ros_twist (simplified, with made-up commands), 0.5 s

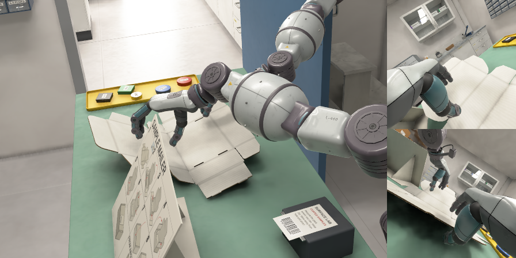R 587 -317 910, 62 6 -78, 78 7 62, 68, tips 21 14 154, 30 102 155, 6 103 155. L 793 -186 961, 35 -12 -93, -88 30 -37, 74, tips 21 -11 153, 30 -105 155, 6 -105 154. Base. Camera 901 1039 1675, -15 -85 -50, -97 22 -9

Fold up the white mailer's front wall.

right_twist: {linear: {x: 0.001, y: 0.000, z: 0.001}, angular: {x: 0.00, y: 0.00, z: 0.00}}
right_gripper: {position: 0.068}
right_thumb: {thumb_x: 0.000, thumb_y: 0.000, thumb_z: 0.000}
right_index: {index_x: 0.000, index_y: 0.000, index_z: 0.000}
right_middle: {middle_x: 0.000, middle_y: 0.000, middle_z: 0.000}
left_twist: {linear: {x: -0.070, y: -0.004, z: 0.035}, angular: {x: 0.09, y: 0.07, z: -0.33}}
left_gripper: {position: 0.074}
left_thumb: {thumb_x: 0.000, thumb_y: 0.000, thumb_z: 0.000}
left_index: {index_x: 0.000, index_y: 0.000, index_z: 0.000}
left_middle: {middle_x: 0.000, middle_y: 0.000, middle_z: 0.000}
cmd_vel: {linear: {x: 0.000, y: 0.000}, angular: {z: 0.000}}
